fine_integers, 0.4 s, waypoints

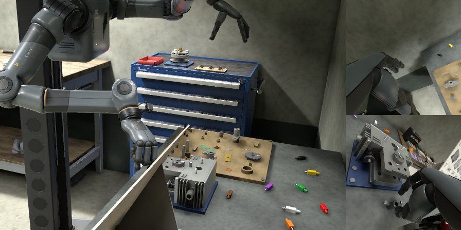R 373 -486 49, -5 -18 -98, 66 -74 10, 14, tips 16 25 123, 25 67 125, 6 44 75, -13 40 67. L 606 -12 363, 0 0 -100, -100 0 0, 96, tips 17 13 122, 29 -106 123, 6 -107 125, -18 -107 121. Base. Camera 523 -1417 522, -7 95 -32, 99 9 4
37342,-48648,4851,27965,10584,-1628,1388,1620,2521,12306,2536,6731,12472,560,4386,7491,-1309,4004,6652,60603,-1210,36298,22211,-22217,-13,9600,1687,1264,12196,2906,-10597,12349,560,-10688,12460,-1800,-10703,12098,0,0,0

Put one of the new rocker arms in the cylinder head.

37237,-48992,4987,28184,11226,-1004,1194,1720,2720,12306,2536,6531,12472,560,4335,7459,-1313,4004,6664,60610,-1228,36296,22211,-22216,-11,9600,1687,1264,12196,2906,-10597,12349,560,-10688,12460,-1800,-10704,12098,1,-1,-2
